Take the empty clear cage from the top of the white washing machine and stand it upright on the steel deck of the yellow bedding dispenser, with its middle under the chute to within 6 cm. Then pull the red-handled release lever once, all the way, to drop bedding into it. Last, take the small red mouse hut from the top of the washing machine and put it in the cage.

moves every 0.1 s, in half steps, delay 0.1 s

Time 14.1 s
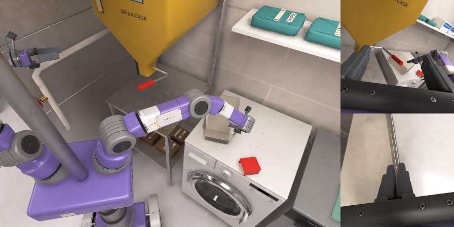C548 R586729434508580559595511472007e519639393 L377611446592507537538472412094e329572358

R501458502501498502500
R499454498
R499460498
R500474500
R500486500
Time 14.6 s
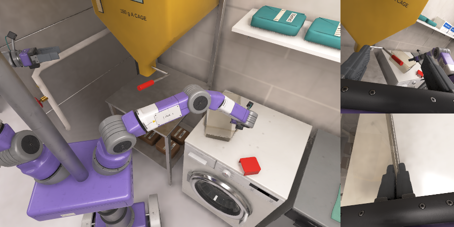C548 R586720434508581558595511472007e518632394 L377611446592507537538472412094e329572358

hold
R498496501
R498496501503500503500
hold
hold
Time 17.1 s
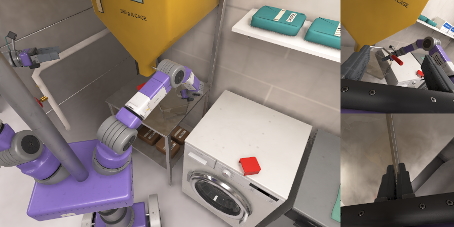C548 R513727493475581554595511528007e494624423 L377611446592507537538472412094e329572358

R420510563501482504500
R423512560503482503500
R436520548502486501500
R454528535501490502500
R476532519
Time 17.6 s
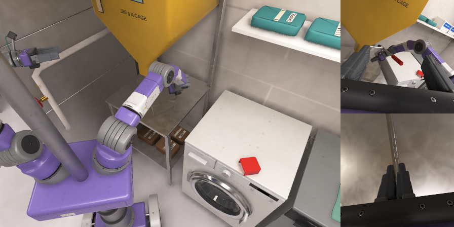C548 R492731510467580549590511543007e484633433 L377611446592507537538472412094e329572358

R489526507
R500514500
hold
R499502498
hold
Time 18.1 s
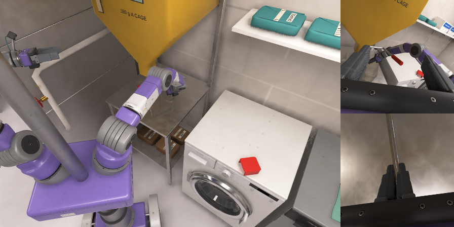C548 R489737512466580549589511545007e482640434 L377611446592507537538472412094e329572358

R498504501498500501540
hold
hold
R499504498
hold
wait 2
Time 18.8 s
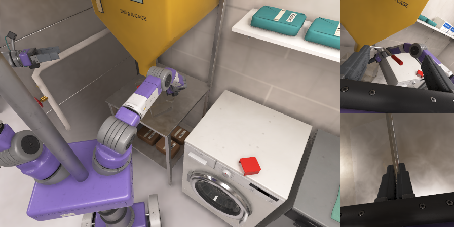C548 R489737512466580549589511545007e482640434 L377611446592507537538472412094e329572358

hold
hold
hold
hold
hold
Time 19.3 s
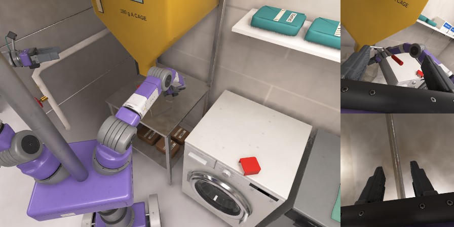C548 R489737512465581548589511545047e482640434 L377611446592507537538472412094e329572358

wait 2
R506484492
R515468479
R526454464502502499500
R537452451501506498500e519428472
R549462437503516497500e529428461
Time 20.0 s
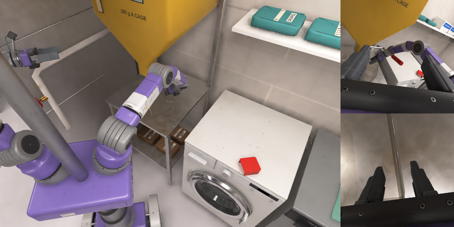C548 R492731508466580549589511544047e484633432 L377611446592507537538472412094e329572358

R557478427505526497500e542436449 L502502499
R561492419507532496500e552450440 L516510500497496503500
R563498419507534496500 L535520501496490507500
R566502416505534497500 L557532503493482512500
R567502418505534497500 L572544506488478516500
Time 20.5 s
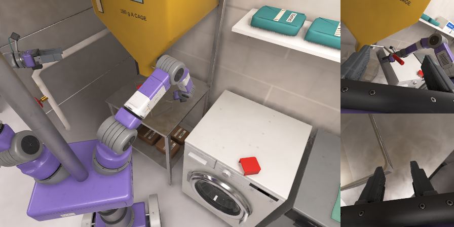C548 R507725488482578560597506522047e496617418 L381613446591510540541472413094e330571357

R565502418505536497500 L584552504484476519500
R565502418503536497500 L588554505485476521476
R567502418503536497500 L590556505483478521500
R567504418501536498500 L590556505481482524500
R568504420501536498500 L590554505480484524500
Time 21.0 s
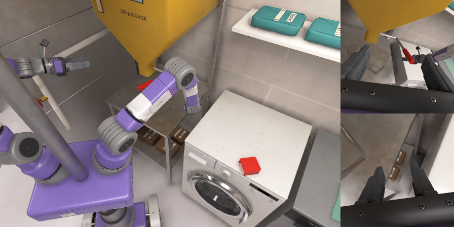C548 R525726466506576565599503488047e503612406 L403627448578531555563470428091e333570356

R567504418502536499500 L592554504478486525500
R565502418502538499500 L594554504476488525500
R567502418499538498500 L594552504476492527500
R565504418499536498500 L590548505476496525500
R563504419500536500540 L585544506473498524500
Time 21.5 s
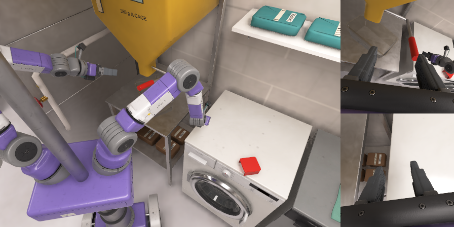C548 R543726443529575560589502455047e506610401 L428641449561559554577474442070e346570372

R561504419500536500540 L580542505471500524500e555532591
R563502419500536500540 L578540504471504524500
R565504416500536500540 L578538504473506522500
R565504416498536501500 L572540506474506519500
R563504417498538501500 L560552509481506513500
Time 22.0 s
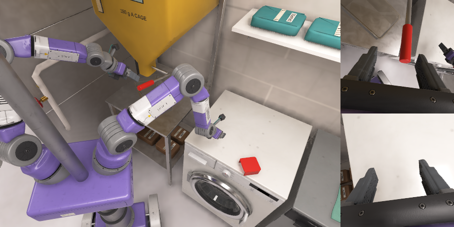C548 R560727421547575547569502428083e510612395 L450653450545582534582477447070e361580396

R563502417498538501500 L547562514488504507500
R560504416498536501500 L536564517
R562502415498536501500 L529558517
R562502415499536502500 L522544513
R561502417499534502500 L513530509502500499460
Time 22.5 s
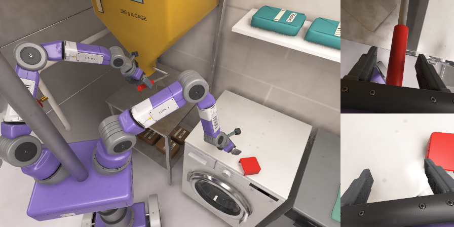C548 R577728398559576527540501409094e514615390 L463668454540589524582477447070e376592408

R553504426498530501500 L505516505502500499460
R543502437498526501500 L502504501500500500460
R531500454500520500500 L500500500500500500460
R521502470500512500500 L498500501500500500460
R510502485498506501500 L498500501500500500466
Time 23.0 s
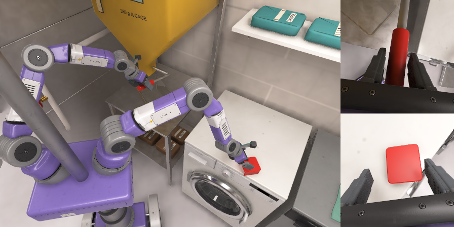C548 R591729380563577510515501401094e518619385 L465672455540588524582478447034e378595409

hold
hold
hold
hold
hold
L499518496502500499500
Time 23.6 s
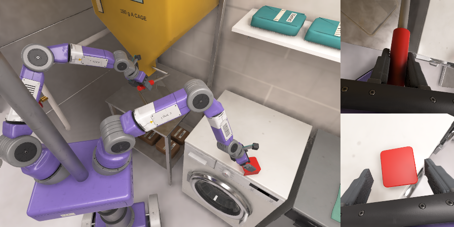C548 R592729378563577508513500401094e518620384 L464672455540588524582478447029e378595409

L496538493503502497500
L496564493505504497500
L497580495507508496500
L502588499509510494500
L506586507509510495500
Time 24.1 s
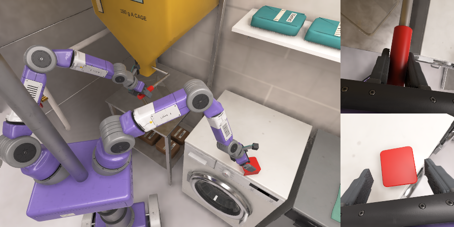C548 R592729377563577508513500401094e518620384 L463686453546584528578476443029e379596410

L507582512510508499500
L510572516510508499500
L510556516507506502500
L508542514502506501500
L505526511501504502500
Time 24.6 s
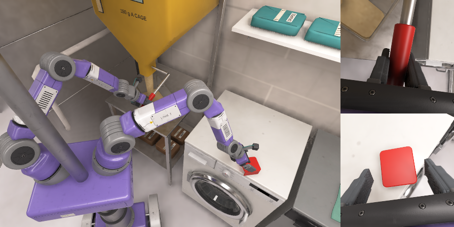C548 R592729377563577508513500401094e518620384 L465704455551580531574478436029e394601408

hold
hold
hold
hold
hold
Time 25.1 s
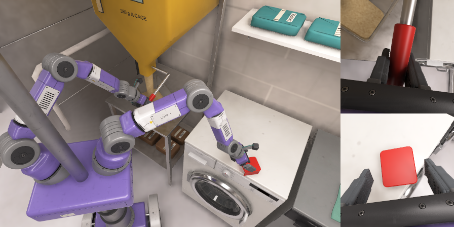C548 R592729377563577508513500401094e518620384 L466705456551580531573478436029e395603408

hold
hold
hold
hold
hold
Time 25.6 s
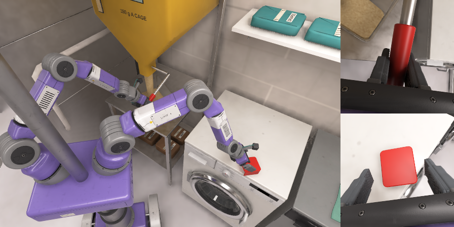C548 R592729377563577508513500401094e518620384 L466705456551580531573478436029e394603409

hold
hold
hold
hold
hold
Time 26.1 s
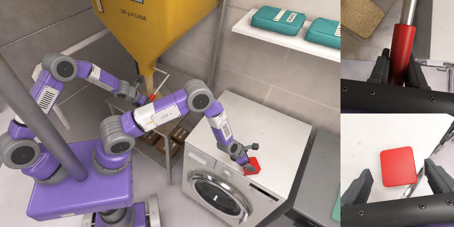C548 R592729377563577508513500401094e518620384 L466705456551580531573478436029e394603409

hold
hold
hold
L499492502499498502500
L495472497497496503500
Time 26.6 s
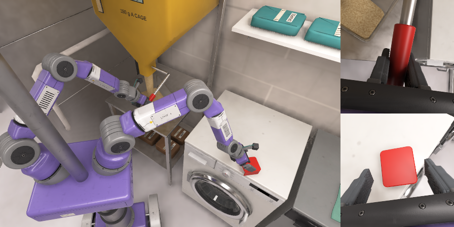C548 R592729377563577508513500401094e518620384 L466705456551580531573478436029e394603409

L492444494495494503500e457472501
L490422492493492504500e453466494
L493410496494490508500e458466491
L496408501494490508500e462472491
L502416506496492507500e480478489
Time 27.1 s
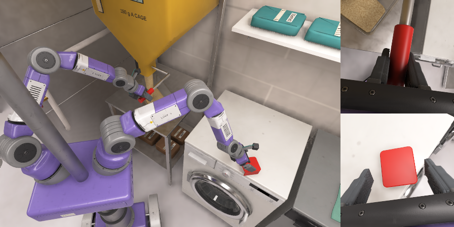C548 R592729378563577508513500401094e518620384 L463688453544586526578477442029e381598411

R500500500 L505430509497494505500e491486490
L505450509497494503500
L504466507497494503500
L502482506
L501492502500496500500
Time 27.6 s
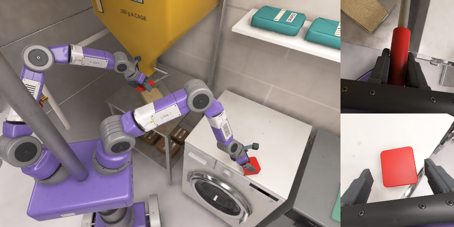C548 R592729378563577508513500401094e518619384 L464673455540589524581478446029e378595410

hold
hold
R504520501500502500500 L500500500500498500540
R511538501 L500500500500500500540
R515550502 L500500500500500500540
R518552504 L500500500500500500540
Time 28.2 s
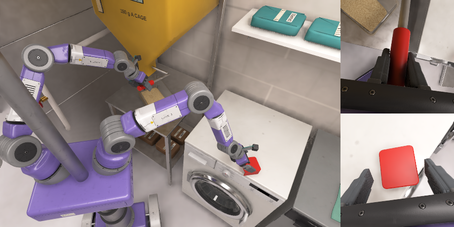C548 R593733378563577507512500401094e519624385 L464673455540589524582478447029e378595410

R518550504 L500500500500500500537
R517546502
R515538500
R511530501500500500460 L500498500
R507518502500500500460 L495486497
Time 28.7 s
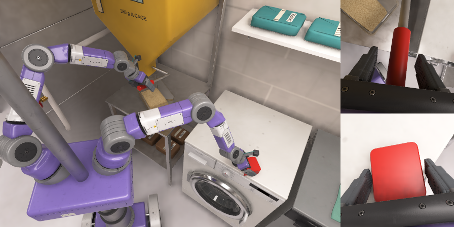C548 R598746378563577507512500401094e522637385 L464673455540589524582478447069e378595410

R501506502500500500460 L488470493500498500500
R500498500500500500460 L477452485
R500498500500500500490 L469442477500498500500
R500500500502500499490 L466448472
R500500500502500499490 L467460470
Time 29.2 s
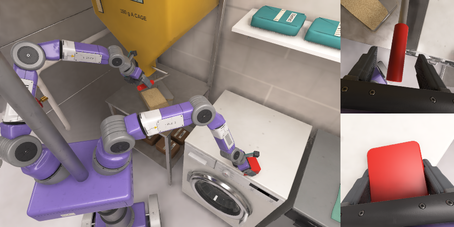C548 R599748379563578507512500401083e523640384 L460663452539589524582478448070e372589406

L475472476
L485482483
L492492492
hold
hold
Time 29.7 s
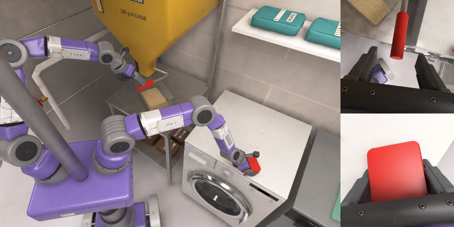C548 R599748379563577508512501401083e523640384 L454656446539589525582478448070e366584401

hold
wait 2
R496480501
R490458503e490460517
R478436510501494502500
R466430521504488507500
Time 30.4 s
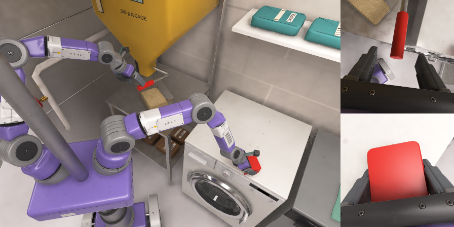C548 R598744379563577508512501401083e522635385 L454656446539589524582478448070e366584401

R456446537511480511500
R446468547516472512500
R442480553516466514500
R441484557516466514500e498468447
R437484558518466512500
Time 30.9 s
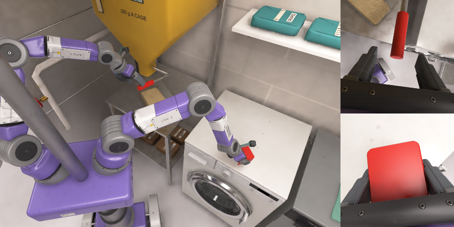C548 R585731389552581527531512406083e519618378 L454656446539589524582478448070e366584401

R435484557520466511500
R433484559519466509500
R429484560519464507500
R426484563518464506500
R423482562519466503500
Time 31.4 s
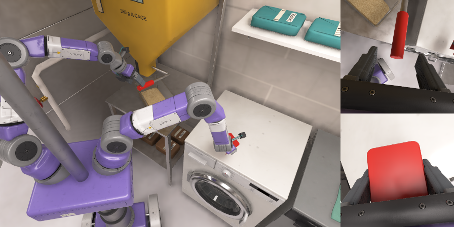C548 R568727404532578554557530423083e518613371 L454656446539589524582478448070e366584401

R422482562519466501500
R420482563518466499500
R418480565520466497500
R416480566521468494500
R412480567521468492500
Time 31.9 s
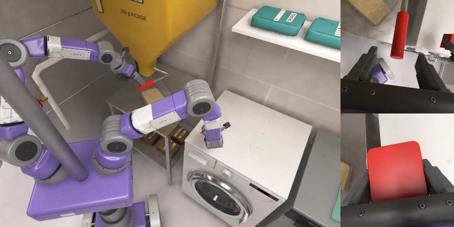C548 R546722421512567573577540451083e517611373 L454656446539589524582478448070e366584401

R410480566522470490500
R408480566522470490500
R407482564522472488500e504514514
R407480564523472484500e504518515
R407480564524474481500
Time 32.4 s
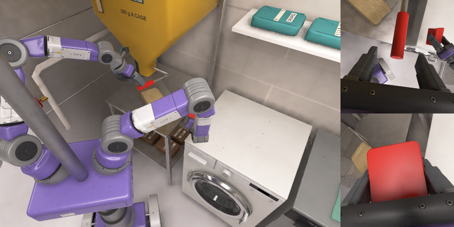C548 R522716439494551586591539483083e517613377 L454656446539589524582478448070e366584401

R406480565524476481500
R405482563524478481500 L500500500
R407482562523480479500
R410482559523482477500
R418486551521484480500
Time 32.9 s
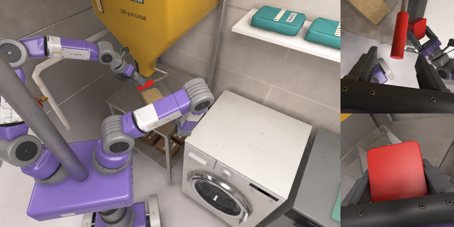C548 R496711457483533593597522511083e518620385 L454656446539589524582478448070e366584401

R431488543518488483500
R451490532513492486500
R468494521508494492500
R484498510505496497500
hold
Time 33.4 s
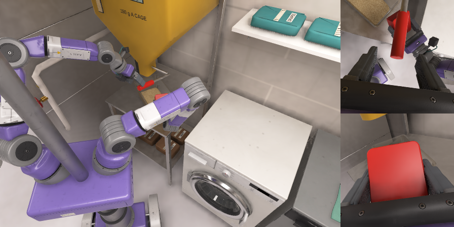C548 R480708467477522595597505523083e517626394 L454656446539589524582478448070e366584401

R500500500
hold
R499500502
R494504516499500498500
R486508533
R477516554501502496500e490526534
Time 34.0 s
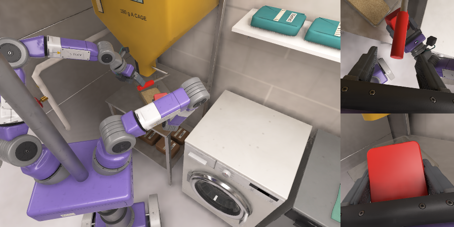C548 R479708469476521595597504523083e516627396 L454656446539589524582478448070e366584401

R471520570500502494500e485534543
R469522579500502494500
R467522579500502494500
R467522579500502494500
R467522579500502494500
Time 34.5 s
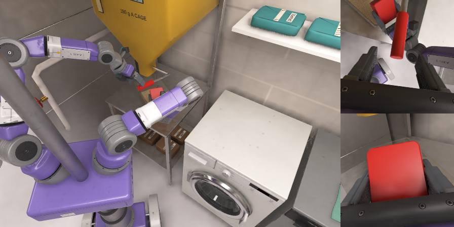C548 R471714488479521595597499522083e511636408 L454656446539589524582478448070e366584401

R469524577497500495500
R472528574492498494500
R479536561485494492500
R488544547477492490500
R497546526470488489500
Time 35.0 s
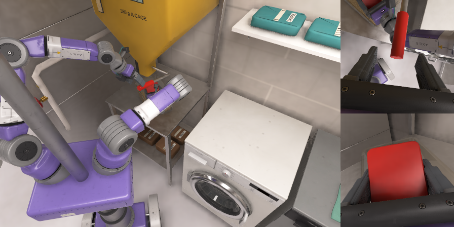C548 R463721508478528594597494524083e501642421 L454656446539589524582478448070e366584401

R503544510468486490500e488488509
R509542502466486490500e495490503
R508540500466488490500e495494503
R508538500467488492500e499508502
R506540498467486492500
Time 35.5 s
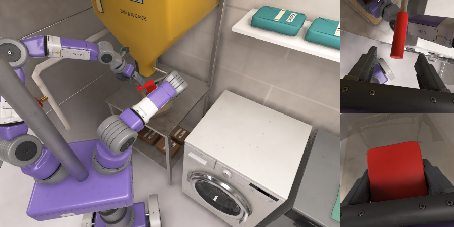C548 R464733512472556578592494538083e498641424 L454656446539589524582478448070e366583401

R508540498469486492500
R510540499473490491500
R507542502480492493500
R500544506487494497500
R498542507
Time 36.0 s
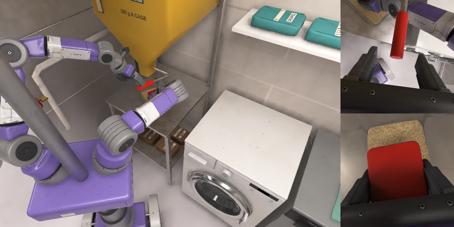C548 R465744512469576558588499548083e499652422 L454656446539589524582478448070e366584401

R498530507498500499500
R499516504
R498504501
hold
hold
